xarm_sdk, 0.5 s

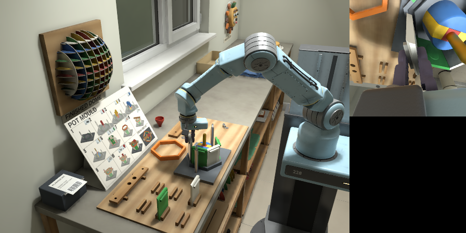R 247 -476 134, 0 0 -100, -49 87 0, 14. Base. Camera 1232 -65 784, -80 -38 -45, -42 91 -2
arm.set_servo_cartesian([246.6, -476.5, 134.5, 179.8, 0.0, -150.6])
arm.set_gripper_position(162)
base.move(0.0, 0.0, 0.0)

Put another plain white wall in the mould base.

arm.set_servo_cartesian([244.1, -473.8, 117.9, 179.8, 0.0, -150.6])
arm.set_gripper_position(0)
base.move(-0.1, 0.0, 0.0)
